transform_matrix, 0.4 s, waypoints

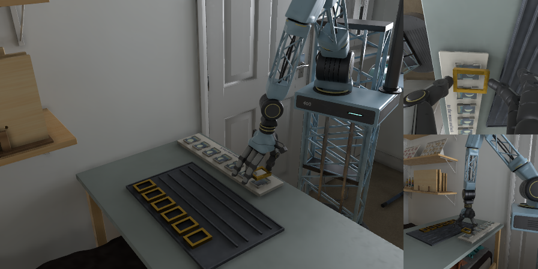R 489 -90 83, 4 -11 -99, 97 -25 6, 76, tips 0 -51 176, 30 106 170, 0 48 178, -30 105 171. Base. Camera 1634 594 882, -68 -59 -43, -64 77 -3
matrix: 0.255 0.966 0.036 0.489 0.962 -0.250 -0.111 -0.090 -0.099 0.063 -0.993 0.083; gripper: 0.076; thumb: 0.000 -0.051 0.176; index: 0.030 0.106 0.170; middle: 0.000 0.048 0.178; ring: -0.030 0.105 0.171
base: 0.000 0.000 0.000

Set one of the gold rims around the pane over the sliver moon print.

matrix: 0.255 0.967 0.031 0.486 0.962 -0.250 -0.110 -0.090 -0.099 0.058 -0.993 0.072; gripper: 0.061; thumb: 0.000 -0.046 0.176; middle: 0.000 0.041 0.178; ring: -0.030 0.106 0.171
